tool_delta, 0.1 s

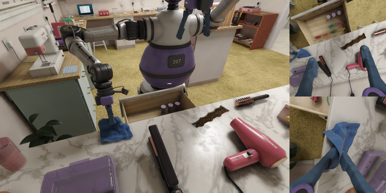R -158 465 434, 10 93 -35, 26 -36 -90, 2. L 182 157 588, 0 100 0, 97 0 23, 100. Camera 694, -2 61 79, 100 3 0

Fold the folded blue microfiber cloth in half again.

R501508500510500500498 L500500500
